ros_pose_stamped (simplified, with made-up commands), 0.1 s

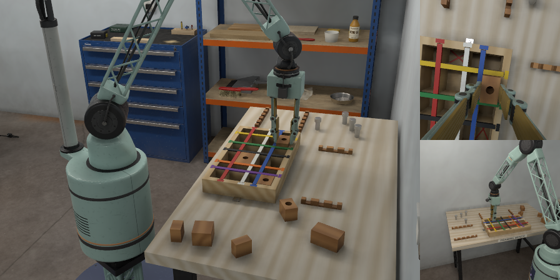R 506 -414 920, 0 0 -100, 43 -90 0, 44. Base. Camera -787 -1360 1682, 62 65 -44, 71 -71 -4
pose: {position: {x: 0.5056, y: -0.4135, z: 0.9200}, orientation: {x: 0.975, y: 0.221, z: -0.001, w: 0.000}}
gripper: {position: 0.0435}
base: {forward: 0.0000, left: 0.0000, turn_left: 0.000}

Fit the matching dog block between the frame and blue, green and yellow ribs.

pose: {position: {x: 0.5056, y: -0.4135, z: 0.9170}, orientation: {x: 0.975, y: 0.221, z: -0.001, w: 0.000}}
gripper: {position: 0.0344}
base: {forward: 0.0000, left: 0.0001, turn_left: 0.000}
